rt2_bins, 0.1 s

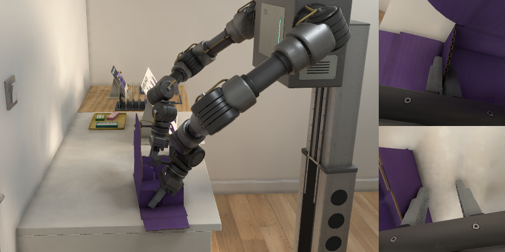R 493 -236 21, 26 8 -96, -1 -100 -8, 43. L 525 86 18, 58 0 -81, 0 -100 0, 2. Base. Camera 679 1500 745, -18 -93 -31, -98 18 1

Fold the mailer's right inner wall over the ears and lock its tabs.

0 128 129 133 135 127 129 153 128 128 128 128 128 128 254 128 128 128
